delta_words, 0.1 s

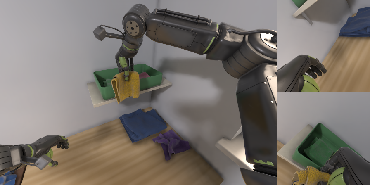R -66 191 434, 0 100 -3, -47 3 88, 5, tips 10 26 124, 20 46 124, 2 47 125, -13 47 122, -28 49 109. L -328 461 246, 0 100 9, -4 9 -99, 50, tips 15 -14 124, 21 -79 125, 4 -80 126, -12 -80 122, -28 -81 109. Base. Head -18 32. Camera 1462, 0 53 85, 100 0 0

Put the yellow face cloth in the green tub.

R left 9 down 4 away 17 tipaway 0 close 5t508531489i499486493m503493496r500500500l500501500 L right 0t500501500i500500500m500500500r500500500l500501500 B500500500
